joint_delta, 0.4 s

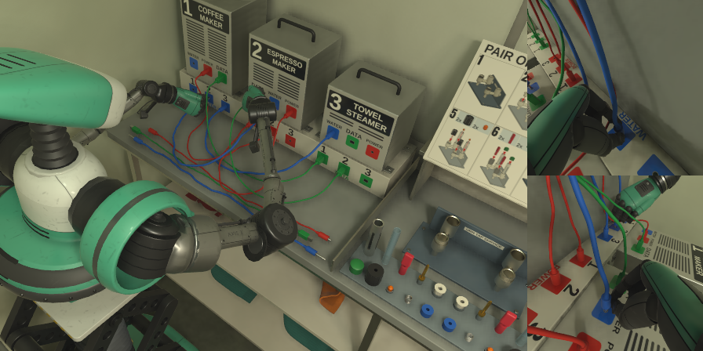R joints 62 21 -54 81 49 -41 -73, 680 10 149, 89 -1 -45, -6 99 -13, 0, tips 11 49 119, 17 55 124, 7 45 63, -10 43 56, -22 41 51. L joints 30 26 -9 82 54 -51 -125, 671 276 37, 91 19 -37, -5 93 37, 2, tips 12 -35 125, 16 -57 127, 6 -45 63, -10 -43 56, -22 -42 51. Torso joints 291. Base. Camera -240 -652 983, 57 41 -71, 61 -79 4

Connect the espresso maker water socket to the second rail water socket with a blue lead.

R477522493575397483600513t504479506i497512502m499498510r500497509l501498507 L506498499491501503495498t506467485i506533483m500501500r500500500l500500500 B500500500
